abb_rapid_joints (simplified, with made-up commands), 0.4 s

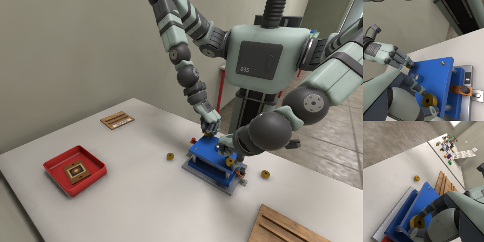R joints 132 24 30 124 2 -7 -79, 392 -51 882, 0 -1 -100, 17 99 -1, 11, tips 12 22 104, 13 53 105, 6 38 53, -9 36 47. L joints 118 10 28 80 -6 -61 -113, 479 57 880, 0 0 -100, 63 78 0, 11, tips 13 -22 104, 13 -54 105, 5 -37 53, -8 -37 47. Torso joints 682. Base. Camera 853 128 1239, -71 -45 -54, -55 84 2
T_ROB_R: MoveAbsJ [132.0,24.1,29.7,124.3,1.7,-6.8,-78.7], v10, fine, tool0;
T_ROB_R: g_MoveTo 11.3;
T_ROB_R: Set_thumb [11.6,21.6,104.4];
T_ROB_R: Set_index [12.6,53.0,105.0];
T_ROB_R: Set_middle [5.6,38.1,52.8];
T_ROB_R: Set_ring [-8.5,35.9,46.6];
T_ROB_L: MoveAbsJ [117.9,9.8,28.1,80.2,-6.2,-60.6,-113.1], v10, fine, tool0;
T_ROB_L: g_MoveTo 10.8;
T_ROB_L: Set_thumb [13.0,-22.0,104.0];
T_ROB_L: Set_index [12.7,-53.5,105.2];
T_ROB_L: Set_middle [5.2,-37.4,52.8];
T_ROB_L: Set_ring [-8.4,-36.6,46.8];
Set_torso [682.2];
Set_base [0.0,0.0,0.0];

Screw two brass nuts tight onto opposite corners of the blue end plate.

T_ROB_R: MoveAbsJ [133.7,24.6,30.1,128.1,3.9,1.0,-69.6], v40, fine, tool0;
T_ROB_R: g_MoveTo 0.0;
T_ROB_R: Set_thumb [15.7,42.6,97.5];
T_ROB_R: Set_index [15.6,34.0,97.5];
T_ROB_R: Set_middle [5.5,37.6,53.4];
T_ROB_R: Set_ring [-8.5,35.5,47.0];
T_ROB_L: MoveAbsJ [117.4,6.0,26.4,75.7,-8.5,-68.1,-118.0], v50, fine, tool0;
T_ROB_L: g_MoveTo 0.0;
T_ROB_L: Set_thumb [14.5,-41.9,97.4];
T_ROB_L: Set_index [15.7,-35.3,98.2];
T_ROB_L: Set_middle [5.2,-37.0,53.5];
T_ROB_L: Set_ring [-8.3,-36.2,46.7];
Set_base [0.0,0.1,0.0];
